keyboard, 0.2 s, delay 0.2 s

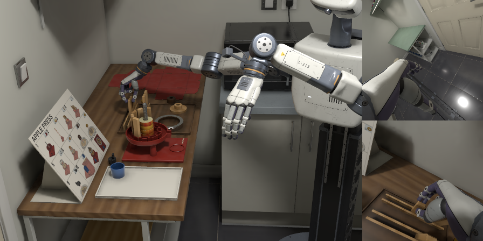R -278 957 2084, -2 97 -26, -100 0 9, 16, tips 15 31 124, 24 62 126, 6 62 126, -10 40 66, -22 39 60. L 131 642 1207, 0 100 0, 59 0 81, 96, tips 15 12 123, 21 -106 124, 4 -106 125, -13 -107 122, -28 -104 102. Base. Camera 1059, -2 46 89, 100 4 0

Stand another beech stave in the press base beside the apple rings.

R> x16 thumb 0 1 0 index 0 -4 0 middle 0 -3 0
